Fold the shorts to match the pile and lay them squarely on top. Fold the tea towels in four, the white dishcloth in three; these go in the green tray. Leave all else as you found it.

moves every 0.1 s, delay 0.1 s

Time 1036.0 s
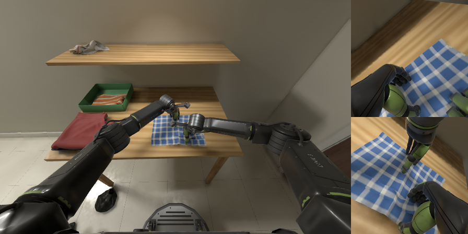C546 R518644352494598481500519598060t515509624i521585625m504584625r487585621l472587609e590577306 L502643386509598480482481403061t515491624i521416625m504415625r487415622l472413609e447583312 E500546

R499500493 Lm499497502
R499499493
R500499493
R500499493 L499503498
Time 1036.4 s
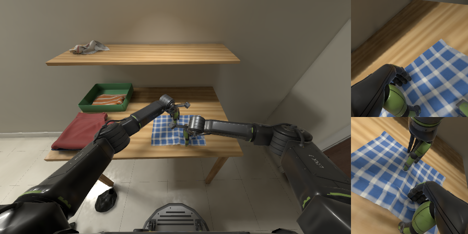C546 R517644350494598481501519598060t515509624i521585625m504584625r487585621l472587609e590578306 L502643386509598480482481403061t515491624i521416625m504416626r487415622l472413609e447583312 E500546

R500499493
R500499493 L499502498m500496501
R500500493
R499500493
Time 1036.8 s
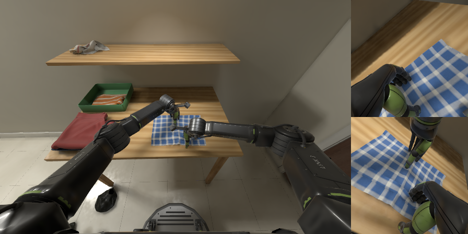C546 R517644347494598481501519598060t515509624i521585625m504584625r487585621l472587609e591578305 L502643387509598480482481403061t515491624i521416625m504416626r487415622l472413609e447583312 E500546

R499499493
R499499493
R500499493 Lm500496500
R500500495i500499501 L499503498
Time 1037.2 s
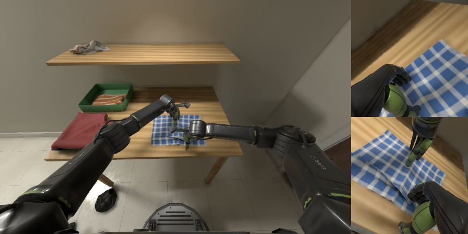C546 R517644344494598481501519598060t515509624i521585625m504584625r487585621l472587609e592578304 L502643387509598480482481403061t515491624i521416625m504416626r487415622l472413609e447583312 E500546

hold
L499502498
hold
Rm501500500 Lm500495501
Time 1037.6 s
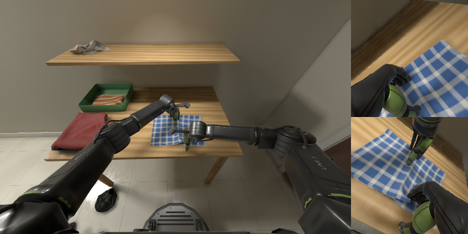C546 R517644343494598481500519598060t515509624i521584626m504584625r487585621l472587609e592578304 L502643387509598480482481403061t515491624i521416625m504416625r487415622l472413609e447583312 E500546

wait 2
R500499498
R501499497
R502499496
R502499496
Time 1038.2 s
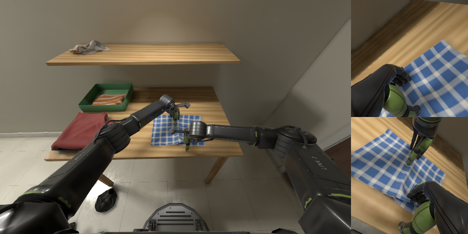C546 R518644343494598481500519598060t515509624i521584626m505585625r487585621l472587609e593578304 L502643387509598480482481403061t515491624i521416625m504416625r487415622l472413609e447583312 E500546

R502499496m499500500
R502499495 Lm500495502
R502500495
R502500495
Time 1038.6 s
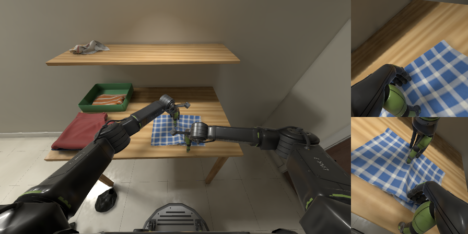C546 R519644341494598481500519598060t515509624i521584626m504585625r487585621l472587609e594578303 L502643387509598480482481403061t515491624i521416625m504416625r487415622l472413609e447583312 E500546

R502499495
R503499495i500500499
R503499495
R502499496m500499500
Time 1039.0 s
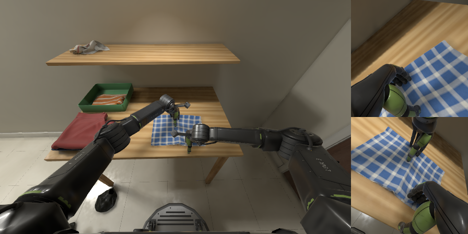C546 R520644339494598481500519598060t515509624i521584626m504585625r487585621l472587609e595578303 L502643387509598480482481403061t515491624i521416625m504416626r487415622l472413609e447583312 E500546

R501499496
R501499496
R502500496
R502500496m501500500
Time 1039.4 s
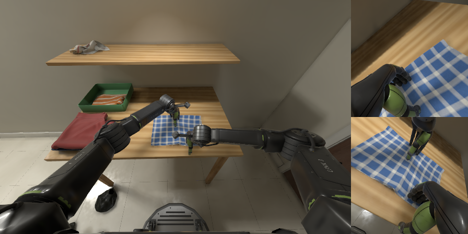C546 R521644337494598481500519598060t515509624i521584625m504584625r487585621l472587609e597578302 L502643387509598480482481403061t515491624i521416625m504416626r487415622l472413609e447583312 E500546

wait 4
Rm499499500
Lm500494500
hold
R500499499m499499501
R503499499
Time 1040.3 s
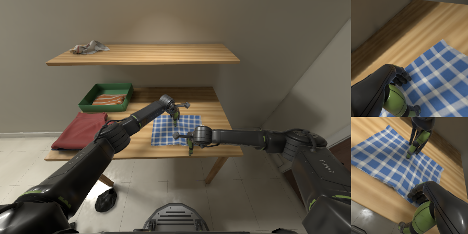C546 R521644337494598481500519598060t515509624i521584625m504585625r487585621l472587609e597578301 L502643387509598480482481403061t515491624i521416625m504415625r487415622l472413609e447583312 E500546

R505499499
R505500499
R505500499
R506499499 Lm500495501
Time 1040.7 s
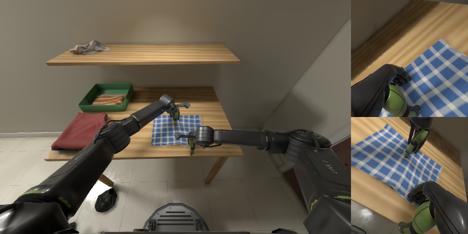C546 R524644337494598481500519598060t515509624i521584625m504584626r487585621l472587609e599578300 L502643387508598480482481403061t515491624i521416625m504415625r487415622l472413609e447583312 E500546

R507499499 Lm500495502
R507500499m500500499
R507500499
R507499499m501501499
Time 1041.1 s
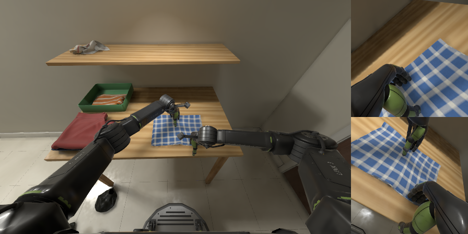C546 R527644336494598481500519598060t515509624i521584625m504584625r487585621l472587609e602577299 L502643387508598480482481403061t515491624i521416625m504415625r487415622l472413609e447583312 E500546

R507499499
R507499499
R506499499
R505499499
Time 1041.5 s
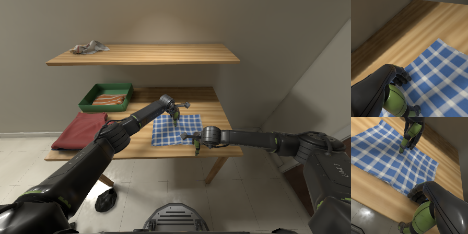C546 R530644336494598481500519598060t515509624i521584625m504585625r487585621l472587609e604576297 L502643387508598480482481403061t515491624i521416625m504416625r487415622l472413609e447583312 E500546

R505499500
R505499500
R504499499
R502499499
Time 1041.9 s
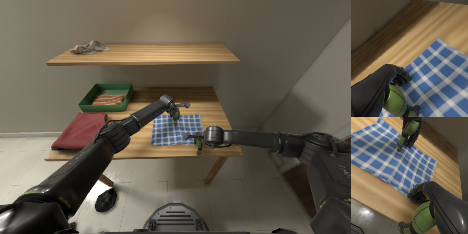C546 R532644336494598481500519598060t515509624i521584625m504585625r487585621l472587609e606576296 L502643387508598480482481403061t515491624i521416625m504416625r487415622l472413609e447583312 E500546

hold
Lm500494501
hold
R499496500 L499499498
R499489500 L499492498
R499482499500501499500 L499485499
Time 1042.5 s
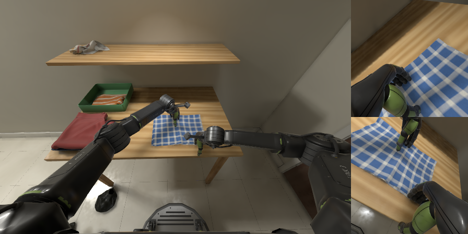C546 R533643336494598481500519598060t515509624i521584625m504585625r487585621l472587609e606576295 L502643386508598479482481403061t515491624i521416625m504414626r487415622l472413609e447583312 E500546

R499480498501503499500 L499480499501501500500m500502499
R500479498503505500500 L498477498501502499500m500505499
R501478499504508500500 L496476497502504499500
R502478501504511500500 L493476497502505499500
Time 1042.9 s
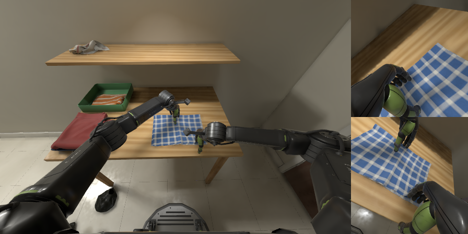C546 R533634336493599484507516598060t515509624i521584625m504585625r487585621l472587609e607572296 L502634386509598480480482404062t515491624i521416625m504414625r487415622l472413609e442580313 E500546

R502478502505512500500 L490477497502505499500m500501500
R503478503505512500500 L488476498503505499500
R504479505505511500500 L486476497503504499500
R505480505505511500500 L485478496502504499500
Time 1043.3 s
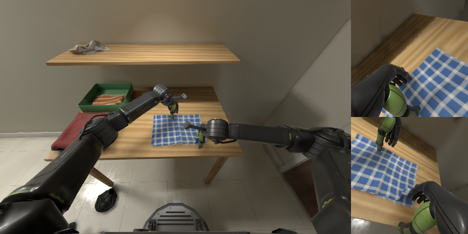C546 R534625338491599493524509597060t515509624i521584625m504585625r487585621l472587609e606570297 L498624385508598484473487405061t515491624i521416625m504415625r487415622l472413609e434577313 E500546

R506482505505510499500 L484481496501504499500
R505485505504509499500 L484483496502504499500
R505487506504509500500 L484484496502504500500
R505489505503507500500 L486487497501503500500e490500497
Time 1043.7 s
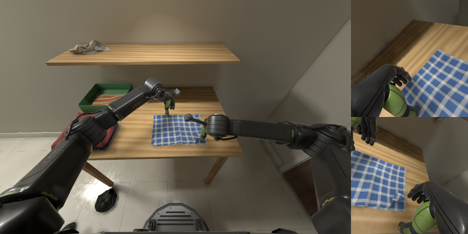C546 R537618341491600502539502592060t515509624i521584625m504585625r487585621l472587609e606568298 L491617384509599487467490406061t515491624i521416625m504415625r487415622l472413609e425575312 E500546

L493493498
R500498500500501500500
hold
hold
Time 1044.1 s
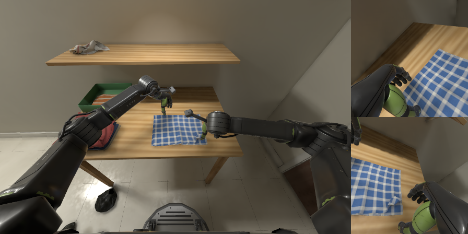C546 R538616342491600504543500590060t515509624i521584625m504585625r487585621l472587609e605567299 L489614384508599487465490407061t515491624i521416625m504415625r487415622l472413609e424576312 E500546

R497500501499496500500 L501501500500499500500
R495500504497493500500 L503503501499498500500
R494501506495492499500 L505505501499498500500
R493502506495491499500 L505506502499498500500
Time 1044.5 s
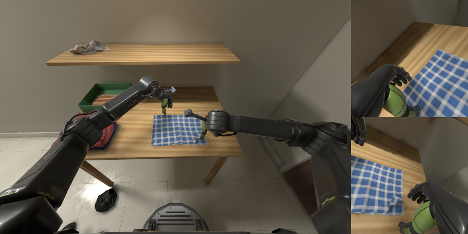C546 R537616344491600500537503593060t515509624i521584625m504585625r487585621l472587609e605567299 L490616384508599486467489406061t515491624i521416625m504415625r487415622l472413609e426576312 E500546

R493503506496490500500 L505508502499498501500
R493504506495489500500 L505509501499497501500
R493506507494489500500 L506509501499497500500
R493508507495489500500 L506511501498497500500
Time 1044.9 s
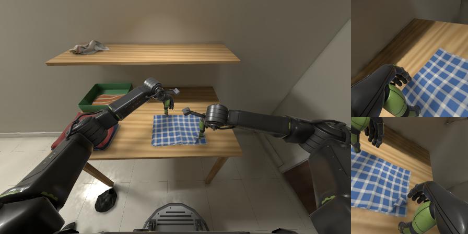C546 R534619347492599490522511597060t515509624i521584625m504585625r487585621l472587609e604566300 L492620385508598484471487405061t515491624i521416625m504415625r487415622l472413609e430577313 E500546

R492510507495488500500 L507513501498497500500
R492511507494487500500 L507514501498497501500
R492512507494487500500 L506514500499497501500
R492514507494488500500 L506514500499497500500
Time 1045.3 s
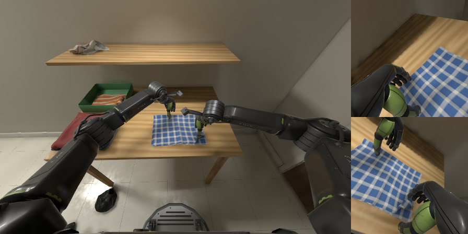C546 R531623349495598481506519598060t515509624i521584625m504585625r487585621l472587609e602567302 L495625386508598482474484405061t515491624i521416625m504415625r487415622l472413609e435578313 E500546

R493514506494488499500 L506515500498497500500
R493514506494488499500 L506515500498497501500
R494514506495489500500 L506514500499497501500
R494514505496490500500 L506513499499497500500
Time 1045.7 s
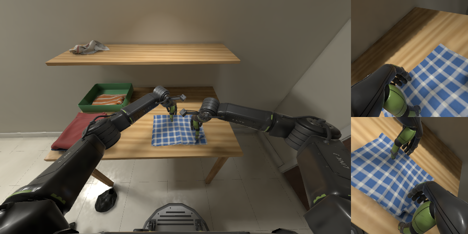C546 R528631352501595469485530594060t515509624i521584625m504585625r487585621l472587609e596569305 L498633387508597479480481404061t515491624i521416625m504415625r487415622l472413609e441580313 E500546

R494514504497493500500 L506513498
R495514503498497500500 L505514499500499500500
R495516503 L504514499
R496516503 L504513499
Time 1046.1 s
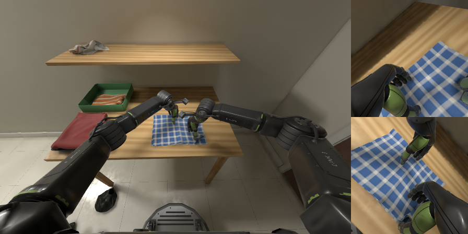C546 R526637354504594465477535591060t515509624i521584625m504585625r487585621l472587609e593571306 L501639387509597478482480404061t515491624i521416625m504415625r487415622l472413609e445581313 E500546

R498510501 L503507499
L500501498
hold
R499499499
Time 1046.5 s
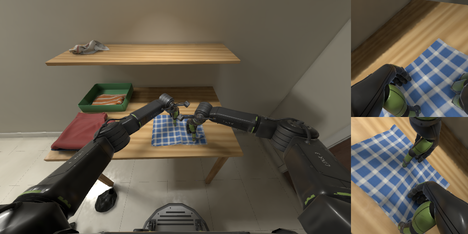C546 R525642355504594465477535591060t515509624i521584625m504585625r487585621l472587609e591573306 L502643386509597478482480404061t515491624i521416625m504415625r487415622l472413609e447582312 E500546

hold
hold
L499499499
L500500499
L500501498
